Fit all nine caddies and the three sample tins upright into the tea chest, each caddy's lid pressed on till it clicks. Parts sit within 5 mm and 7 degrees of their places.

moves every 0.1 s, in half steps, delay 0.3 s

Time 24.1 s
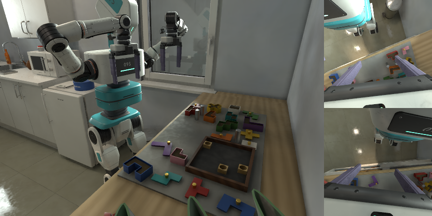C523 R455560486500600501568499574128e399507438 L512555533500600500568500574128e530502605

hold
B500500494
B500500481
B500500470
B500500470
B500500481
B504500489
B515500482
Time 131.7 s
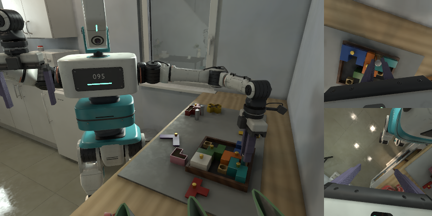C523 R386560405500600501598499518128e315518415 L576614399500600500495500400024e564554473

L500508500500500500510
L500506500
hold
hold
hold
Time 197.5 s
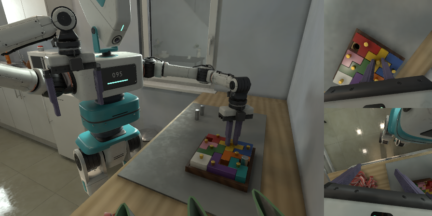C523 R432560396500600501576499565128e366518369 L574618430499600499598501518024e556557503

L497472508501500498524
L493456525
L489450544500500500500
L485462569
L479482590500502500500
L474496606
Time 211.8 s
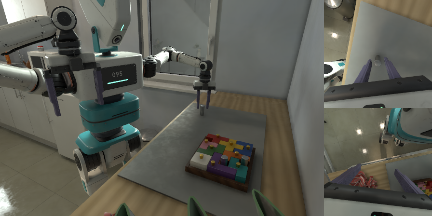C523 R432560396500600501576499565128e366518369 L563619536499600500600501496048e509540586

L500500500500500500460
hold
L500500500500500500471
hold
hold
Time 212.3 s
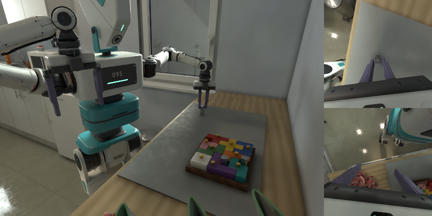C523 R432560396500600501576499565128e366518369 L563619536499600500600501496029e509540586

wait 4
L500488497
L499472494e500506500
L497452480e507506498
L495436464e518504493
L492440441e538504484
L491456420e558512474
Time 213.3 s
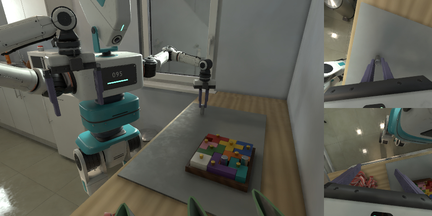C523 R432560396500600501576499565128e366518369 L563616535499600500600501496024e509540586

L488478403
L487492392
L485500388
L485500385
L485500385
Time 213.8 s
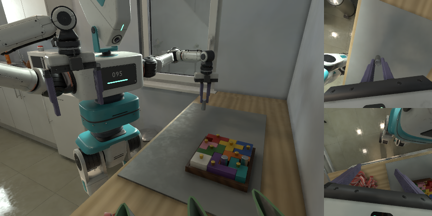C523 R432560396500600501576499565128e366517369 L561603520500600500600500496024e521543580

L486500386
L488500387
L485500388
L486500386
L485500388
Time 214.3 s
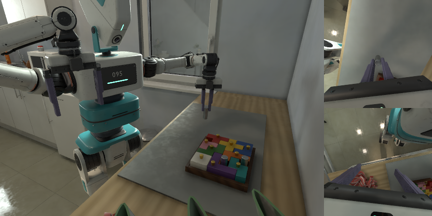C523 R432560396500600501576499565128e366518369 L557603489499600501600501496024e544549558

L486500396
L489500406
L491500426
L493502447
L496504469
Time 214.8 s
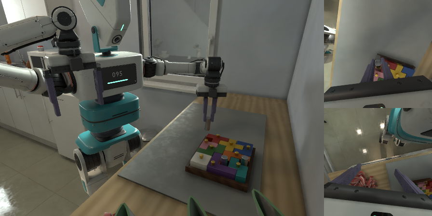C523 R432560396500600501576499565128e366518369 L553603455499600501600501496024e556554527

L499508484
L499508494
L500508500
L500504500
hold
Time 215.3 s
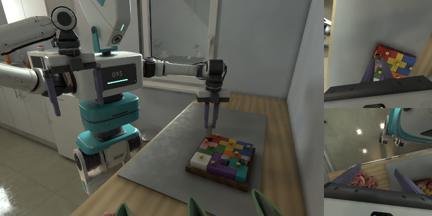C523 R432560396500600501576499565128e366518369 L552604442500600500600500496024e557556514

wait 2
L500502500
L499506502e501496508
L498510503
L499510502
L500512500
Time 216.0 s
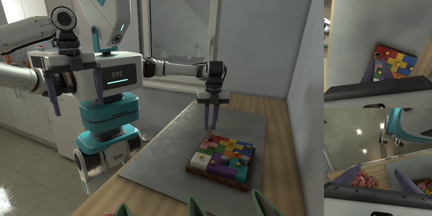C523 R432560396500600501576499565128e366518369 L552605442500600500600500496024e557556514

L500512500
L500510500
L500510500
L500512500
L500512500
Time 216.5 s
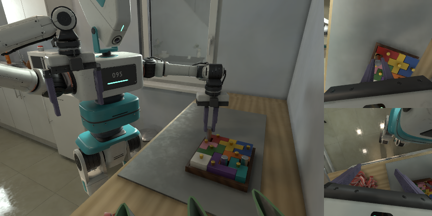C523 R432560396500600501576499565128e366518369 L551608442500600500600500496024e557556515

L500510500
L500510500
L500510500
L500510500
L500510500
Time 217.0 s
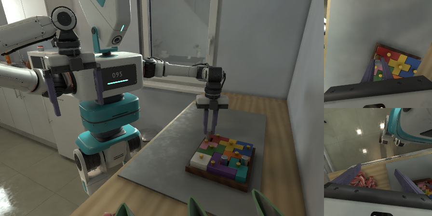C523 R432560396500600501576499565128e366518369 L551611442499600500600501496024e557558516

L500512500
L500512500
L500510500
L500510500
L500510500
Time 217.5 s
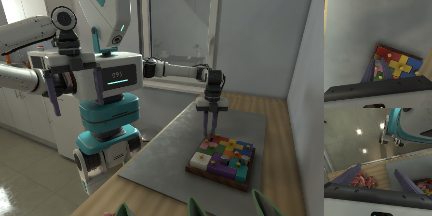C523 R432560396500600501576499565128e366518369 L551614442500600500600500496024e557559516

L500508500500500500510
hold
hold
hold
hold
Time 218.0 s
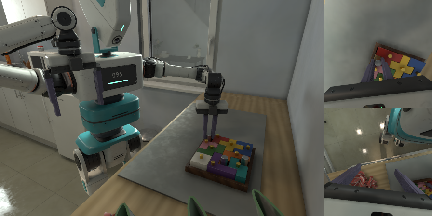C523 R432560396500600501576499565128e366518369 L551617442500600500600500496024e557560516

hold
hold
hold
L500488500
L500470500500500500530
L500446500
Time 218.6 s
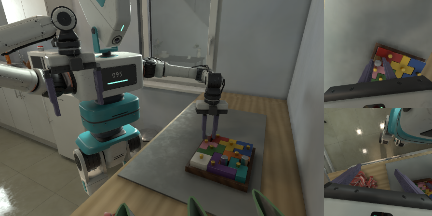C523 R432560396500600501576499565128e366518369 L551617442500600500600500496034e557560516

L500428500
L500420500e503460492
L500422500e503448492
Re502500501 L500440500e501452496
L500464500e500464497
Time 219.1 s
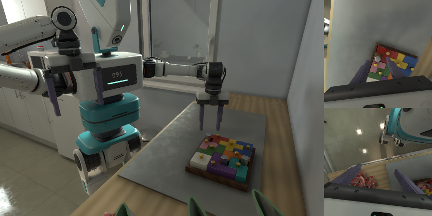C523 R432560396500600501576499565128e366518369 L551604442500600500600500496064e557556515

L500484500e499478502
Le500496500
L500500500
hold
hold
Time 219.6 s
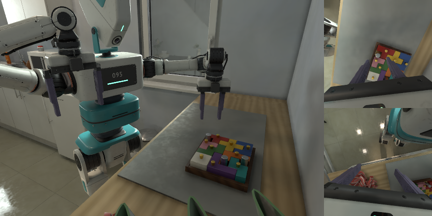C523 R431561396500600501576499565128e366518369 L551593442500600500600500496064e557545514

hold
hold
hold
hold
hold
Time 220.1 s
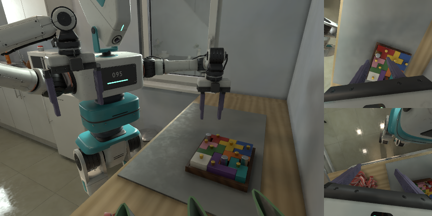C523 R432560396500600501576499565128e366518369 L551592442499600500600501496064e557546514

hold
hold
hold
hold
hold
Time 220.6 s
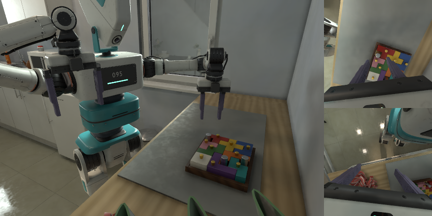C523 R432560396500600501576499565128e366518369 L551592442500600500600500496064e557546514

done
